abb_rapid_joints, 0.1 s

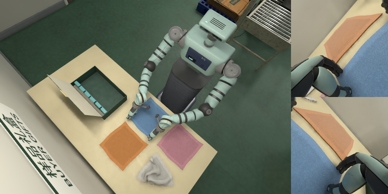R joints 55 15 -26 63 36 -81 60, 660 -121 16, 0 0 -100, 100 -6 0, 38, tips 13 14 104, 18 65 105, 4 64 105. L joints 64 19 -42 55 46 -70 58, 673 90 15, 0 0 -100, -100 6 0, 37, tips 13 -14 105, 17 -65 105, 3 -64 105. Torso joints 237. Base. Camera 949 142 1257, -35 -22 -91, -65 75 7
T_ROB_R: MoveAbsJ [55.1,15.4,-26.2,63.2,35.5,-81.1,60.3], vmax, fine, tool0;
T_ROB_R: g_MoveTo 38.0;
T_ROB_R: Set_thumb [12.7,14.0,104.5];
T_ROB_R: Set_index [17.7,64.9,105.2];
T_ROB_R: Set_middle [3.7,64.2,105.4];
T_ROB_L: MoveAbsJ [63.5,18.9,-42.3,55.2,46.2,-70.2,58.3], vmax, fine, tool0;
T_ROB_L: g_MoveTo 37.4;
T_ROB_L: Set_thumb [12.7,-14.4,104.6];
T_ROB_L: Set_index [17.4,-64.6,105.4];
T_ROB_L: Set_middle [3.5,-64.3,105.1];
Set_torso [237.0];
Set_base [0.0,0.0,0.0];

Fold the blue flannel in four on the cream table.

T_ROB_R: MoveAbsJ [55.2,15.2,-26.3,62.7,35.3,-80.7,60.2], vmax, fine, tool0;
T_ROB_R: g_MoveTo 28.3;
T_ROB_R: Set_thumb [13.2,23.1,103.5];
T_ROB_R: Set_index [17.7,59.8,104.6];
T_ROB_R: Set_middle [3.7,61.1,104.9];
T_ROB_L: MoveAbsJ [63.5,18.7,-42.4,54.7,46.1,-69.8,58.1], vmax, fine, tool0;
T_ROB_L: g_MoveTo 28.3;
T_ROB_L: Set_thumb [13.2,-22.4,103.5];
T_ROB_L: Set_index [17.4,-58.5,104.9];
T_ROB_L: Set_middle [3.5,-61.3,104.6];
